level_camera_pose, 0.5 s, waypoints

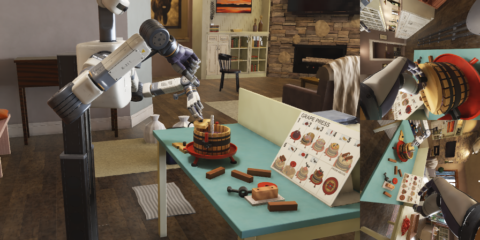R 52 188 1218, 67 74 -2, 6 -3 100, 16, tips 15 25 124, 16 69 125, 7 44 74, -10 40 66, -22 39 59. L 108 489 1921, 55 81 -19, 32 0 95, 13, tips 16 -31 124, 23 -60 126, 6 -58 125, -10 -43 56, -22 -42 51. Base. Camera 714, 0 25 97, 100 0 0
R513547554567574498506497600016t500500500i500500500m500500500r500500500l500500500 L527622730555581481532500595013t500500500i500500500m500500500r500500500l500500500 B500500500

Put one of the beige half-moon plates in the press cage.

L528623730555581481533500594000t501479493i499511496m500510495
